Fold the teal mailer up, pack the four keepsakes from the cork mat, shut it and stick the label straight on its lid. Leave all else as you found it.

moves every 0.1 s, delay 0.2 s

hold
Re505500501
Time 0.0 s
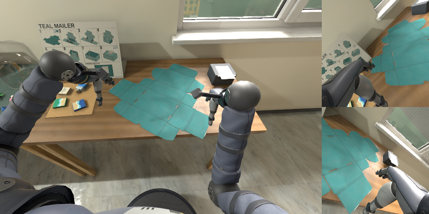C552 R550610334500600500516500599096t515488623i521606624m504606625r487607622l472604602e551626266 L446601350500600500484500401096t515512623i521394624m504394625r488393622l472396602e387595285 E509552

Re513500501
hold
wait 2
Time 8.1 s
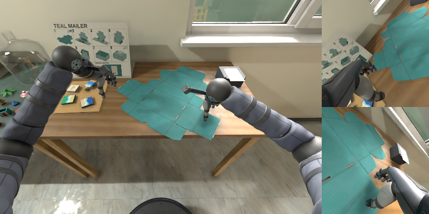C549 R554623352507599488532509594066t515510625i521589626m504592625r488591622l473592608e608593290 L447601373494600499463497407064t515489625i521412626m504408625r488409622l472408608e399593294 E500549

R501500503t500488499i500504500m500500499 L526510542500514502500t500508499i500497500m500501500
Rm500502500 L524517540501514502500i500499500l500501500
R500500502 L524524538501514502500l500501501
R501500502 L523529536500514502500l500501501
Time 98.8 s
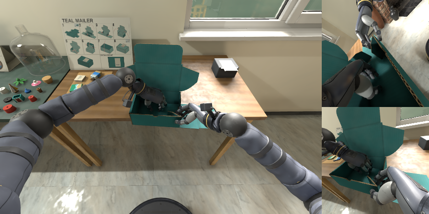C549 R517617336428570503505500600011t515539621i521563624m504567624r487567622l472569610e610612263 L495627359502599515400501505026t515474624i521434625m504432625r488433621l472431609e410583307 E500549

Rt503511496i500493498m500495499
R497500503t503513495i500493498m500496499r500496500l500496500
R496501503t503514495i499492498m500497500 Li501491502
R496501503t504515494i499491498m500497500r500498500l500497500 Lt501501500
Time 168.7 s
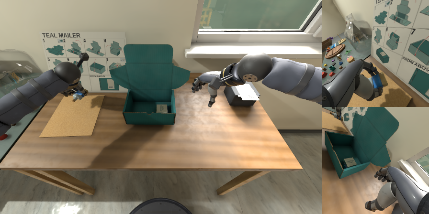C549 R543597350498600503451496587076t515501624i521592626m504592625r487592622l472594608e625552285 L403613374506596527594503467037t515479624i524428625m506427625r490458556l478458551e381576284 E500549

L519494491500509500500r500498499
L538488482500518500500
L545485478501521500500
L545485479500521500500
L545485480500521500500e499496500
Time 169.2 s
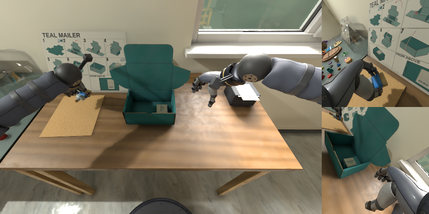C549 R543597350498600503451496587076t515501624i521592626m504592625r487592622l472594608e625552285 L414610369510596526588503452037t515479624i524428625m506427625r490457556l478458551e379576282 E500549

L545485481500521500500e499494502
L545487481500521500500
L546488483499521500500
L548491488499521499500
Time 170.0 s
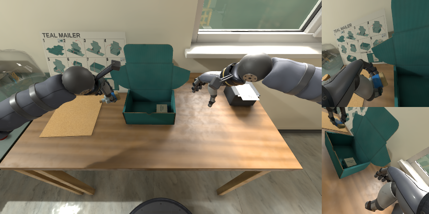C549 R543597350498600503451496587076t515501624i521592626m504592625r487592622l472594608e625552285 L458601355524596514539504408037t515479624i524428625m506427625r490457555l478458551e385575290 E500549

L551501500500521499500
L545506501500518500500
L536515501500515500500
L523527501500510499500
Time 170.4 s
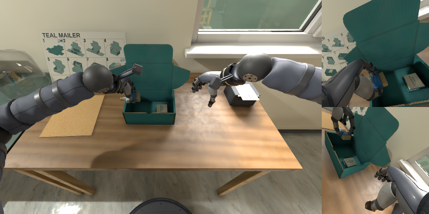C549 R543597350498600503451496587076t515501624i521592626m504592625r487592622l472594608e625552285 L477601355527596507512503401037t515479624i524428625m506427625r490457555l478458551e395577299 E500549

L512537502500505499500
L504541501
L501537500e499515492
L499529500501500500500e499510493
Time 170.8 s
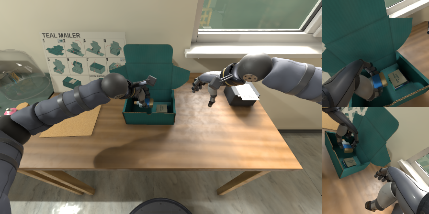C549 R543597350498600503451496587076t515501624i521592626m504592625r487592622l472594608e625552285 L486614356528596503499503400037t515479624i524428625m506427625r490457555l478458551e399585298 E500549

L499519500e499507495
L500510500
L500503500
hold
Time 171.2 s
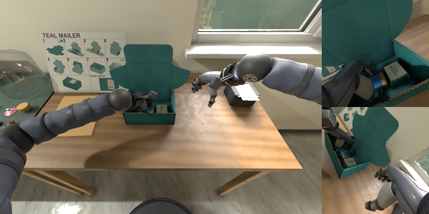C549 R543597350498600503451496587076t515501624i521592626m504592625r487592622l472594608e625552285 L486625356528596503499504400037t515479624i524428625m506427625r490457555l478458551e399588296 E500549

hold
Lt501490498i499505499m500505498
Lt500500501i500501500m500501500
Lt500502500i500498500m500498500
Lt500502500i500497500m500497500
Lt500503499i500496500m500496500
Lt500506500i500494500m500494500r500501502l500501501
Lt500505500r500504504l501502505
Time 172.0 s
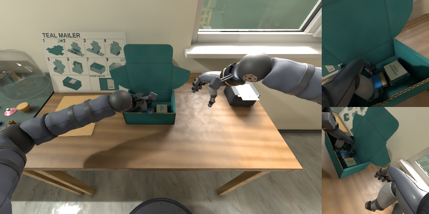C549 R543597350498600503451496587076t515501624i521592626m504592625r487592622l472594608e625552285 L486626356528596503499504400042t515482624i524425625m506425625r490457555l478458551e399588296 E500549

Lr500501505l500501504
Lr500501503l501502504
Li500499500r500499505l500501504
Ll501501504
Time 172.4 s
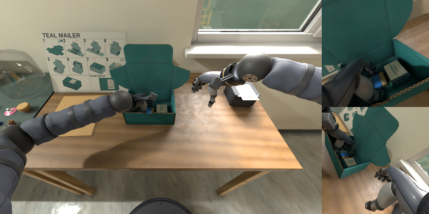C549 R543597350498600503451496587076t515501624i521592626m504592625r487592622l472594608e625552285 L486626356528596503499504400052t515487624i524420625m507420625r490459560l478460555e399588296 E500549

hold
L500497500r500500502
L500493500l500500501
L500485500r500501501
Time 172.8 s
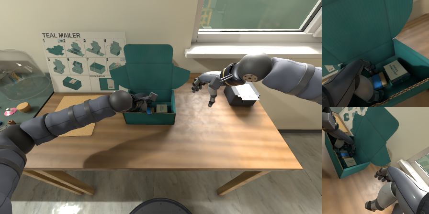C549 R543597350498600503451496587076t515501624i521592626m504592625r487592622l472594608e625552285 L486626356528596503499504400053t515487624i524419625m507419625r490459564l479461559e399588296 E500549

R499500500 L500474499r500501501
R493500501500503500500 L498464498500500499500
R483501502500506500500 L495457497499500498500
R469503503499509500500 L485460496499500495500t500491500i500508500m500508500
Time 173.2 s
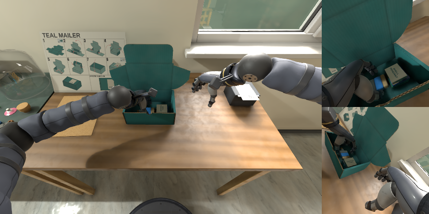C549 R543597350498600503452496587076t515501624i521592626m503592625r487592622l472594608e624552286 L486617355528596504499504400053t515487624i524419625m507419625r490460566l479461560e398584298 E500549

R456504505500513500500 L472470493499501489500t500496500i500502500m500501500e467485477
R448504505500516500500 L458483489499501484500t501486498i499507499m500506499r500500498l500499498
R444504505500517500500e446497543 L448492487499501480500t500496500i500505500m500505500r499500500l500499500
R444506505500517500500 L444496489498501478500t500497500i500504500m500504500r500500501
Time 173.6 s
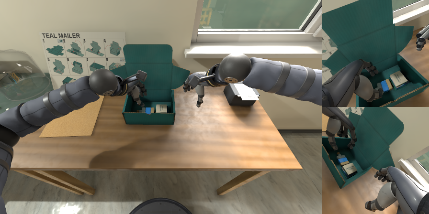C549 R525599352499600503469497595076t515501624i521592626m504592625r487592622l472594608e610553301 L475602352542591502499503400042t515481624i524424625m507423625r490460566l479461559e385578289 E500549

R446506505501517500500 L444496495498501477500t499499501i500503501m500504501l500500501
R452511504501515500500 L446496505499500477500t500495499i500502499m500503499r501500500
R462519504500512500500 L449497515499500478500t501481495i499509498m499509497r500500497l500500498
R474530504500508500500e465513510 L454497524499500480500t500497500i500502500m500502500r499500500l500501500e498509485
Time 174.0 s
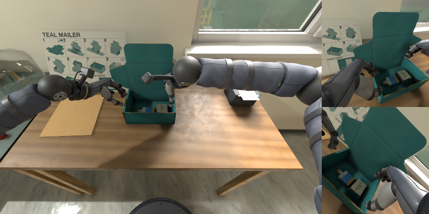C549 R502601354499600504494496600076t515501624i521592626m504592625r487592622l472594608e585553316 L453599350569572500498501400031t515476624i523429625m507429625r490460566l478460560e369571263 E500549

R486540504500504500500e480518504 L464498531499500482500t501491498i500506499m500505499r499500498l501500498e508526502
R495544503e492523500 L478501537499501487500t499510503i501497501m500497502r500500502l501500501
R500540501e498522498 L494502544500500493500
R501532500e499518498 L506503548500500497500
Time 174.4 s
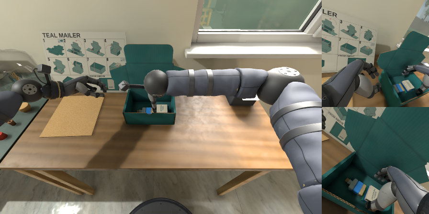C549 R495615356500600503501497600076t515501624i521592626m504592625r487592622l472594608e575562318 L438598361584554499499500400017t516466622i523435624m506434624r490460565l479461558e371579263 E500549

R501524500e497512499 L512503548
R500516500 L517501541
R500509499 L523499529
R501510498t502502500 L525499515
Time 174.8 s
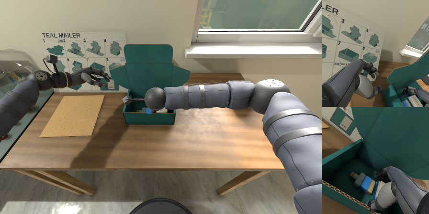C549 R494627356500600503501497600077t514500624i521592626m504592625r487592622l472594608e574567318 L441598383587549498498500400029t514475625i524431625m506431625r490460566l479461559e383586282 E500549

L522499502
R501510499 L515499495
Rt503502501 L507500496
hold
